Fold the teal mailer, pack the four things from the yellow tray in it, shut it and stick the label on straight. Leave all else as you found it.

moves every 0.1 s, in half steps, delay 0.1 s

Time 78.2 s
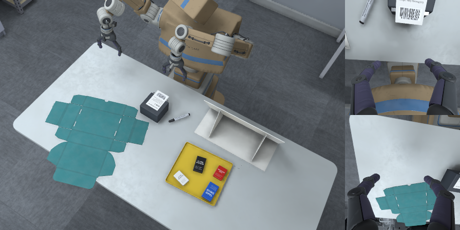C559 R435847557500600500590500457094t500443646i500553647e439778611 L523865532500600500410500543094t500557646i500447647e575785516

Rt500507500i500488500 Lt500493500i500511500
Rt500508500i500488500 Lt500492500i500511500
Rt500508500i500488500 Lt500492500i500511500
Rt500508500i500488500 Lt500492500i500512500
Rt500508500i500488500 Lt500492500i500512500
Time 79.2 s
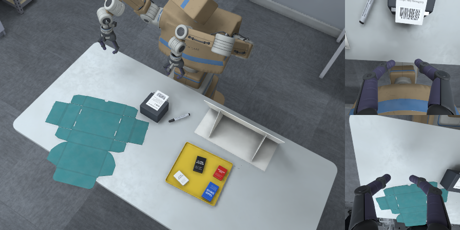C559 R435847557500600500590500457036t500469646i500522647e439778611 L523865532500600500410500543038t500531647i500477647e575785516

Rt500504499i500490498 Lt500491497i500515495
Rt500499500i500499500 Lt500495500i500501500
Rt500506499i500492498 Lt500491498i500513496
Rt500500501i500504501 Lt500502501i500494502
Rt500503499i500497499 Lt500501501
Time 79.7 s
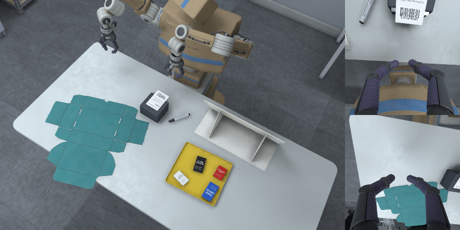C559 R435847557500600500590500457021t500478645i500516646e439778611 L523865532500600500410500543015t500519645i500487644e575785516

Rt500500501i500505501
hold
hold
hold
hold
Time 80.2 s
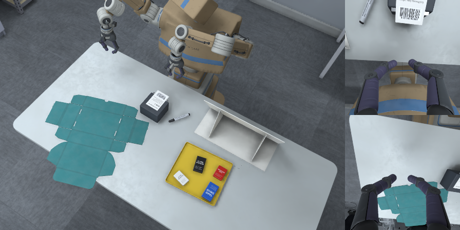C559 R435847557500600500590500457025t500479646i500520646e439778611 L523865532500600500410500543025t500521646i500480646e575785516

hold
R505494503 L505496503
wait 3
B500500499
B503500492
B508500478
